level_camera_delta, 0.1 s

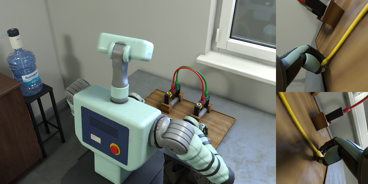R 308 1068 1083, 33 94 -5, 51 -13 85, 13, tips 12 28 103, 18 53 105, 3 54 104. L -26 1068 1328, -20 94 27, -53 13 -84, 13, tips 12 -27 103, 18 -52 105, 3 -54 104. Base. Camera 1092, -2 58 82, 100 3 0

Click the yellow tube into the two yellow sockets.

R500488499503500505487t502506499i500494499m500498500 L500488500497500496487t502493498i500507498m500501500 B500500500
